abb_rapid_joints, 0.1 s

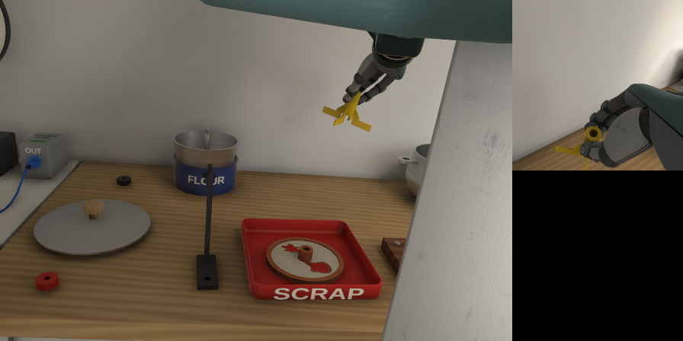R joints 30 51 140 -61 54, 452 -187 239, 58 22 -78, 34 -94 -2, 13, tips 15 31 125, 24 58 125, 7 60 126. Torso joints 901. Camera -205 274 384, 86 -36 -37, -36 -93 9
MoveAbsJ [30.2,50.8,139.8,-61.3,53.6], vmax, fine, tool0;
g_MoveTo 13.1;
Set_thumb [15.1,30.9,124.6];
Set_index [24.4,57.8,125.4];
Set_middle [7.1,60.0,125.9];
Set_torso [900.8];

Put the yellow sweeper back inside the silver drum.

MoveAbsJ [21.9,48.2,138.0,-56.6,54.6], vmax, fine, tool0;
g_MoveTo 0.5;
Set_thumb [15.5,47.4,119.5];
Set_index [22.5,51.9,123.3];
Set_middle [6.0,49.1,120.9];
